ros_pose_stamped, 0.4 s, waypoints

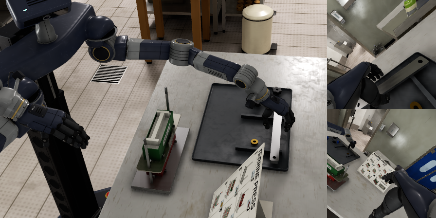R 371 -326 391, 18 8 -98, 91 38 20, 96, tips 15 -12 123, 21 106 124, 4 106 125, -13 107 122, -28 104 102. L 750 304 57, 3 1 -100, -97 -25 -4, 51, tips 15 -14 124, 21 -81 126, 4 -79 125, -12 -80 122, -27 -82 109. Base. Camera 1066 -862 1151, -44 63 -64, 86 50 -10
right_pose: {position: {x: 0.3710, y: -0.3257, z: 0.3910}, orientation: {x: 0.552, y: 0.828, z: 0.083, w: 0.054}}
right_gripper: {position: 0.0960}
right_thumb: {thumb_x: 0.0149, thumb_y: -0.0120, thumb_z: 0.1231}
right_index: {index_x: 0.0211, index_y: 0.1057, index_z: 0.1242}
right_middle: {middle_x: 0.0040, middle_y: 0.1063, middle_z: 0.1253}
right_ring: {ring_x: -0.0125, ring_y: 0.1067, ring_z: 0.1216}
right_little: {little_x: -0.0281, little_y: 0.1044, little_z: 0.1022}
left_pose: {position: {x: 0.7502, y: 0.3039, z: 0.0568}, orientation: {x: -0.790, y: 0.613, z: -0.010, w: 0.015}}
left_gripper: {position: 0.0510}
left_thumb: {thumb_x: 0.0154, thumb_y: -0.0141, thumb_z: 0.1242}
left_index: {index_x: 0.0212, index_y: -0.0809, index_z: 0.1257}
left_middle: {middle_x: 0.0043, middle_y: -0.0794, middle_z: 0.1252}
left_ring: {ring_x: -0.0124, ring_y: -0.0801, ring_z: 0.1219}
left_little: {little_x: -0.0272, little_y: -0.0822, little_z: 0.1093}
base: {forward: 0.0000, left: 0.0000, turn_left: 0.000}

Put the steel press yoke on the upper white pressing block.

right_pose: {position: {x: 0.3713, y: -0.3256, z: 0.3909}, orientation: {x: 0.552, y: 0.828, z: 0.083, w: 0.054}}
left_pose: {position: {x: 0.7501, y: 0.3025, z: 0.0313}, orientation: {x: -0.790, y: 0.612, z: -0.011, w: 0.021}}
left_gripper: {position: 0.0364}
left_thumb: {thumb_x: 0.0154, thumb_y: -0.0206, thumb_z: 0.1243}
left_index: {index_x: 0.0212, index_y: -0.0713, index_z: 0.1257}
left_middle: {middle_x: 0.0043, middle_y: -0.0709, middle_z: 0.1251}
left_ring: {ring_x: -0.0124, ring_y: -0.0712, ring_z: 0.1219}
left_little: {little_x: -0.0272, little_y: -0.0752, little_z: 0.1093}
base: {forward: 0.0001, left: -0.0001, turn_left: 0.000}
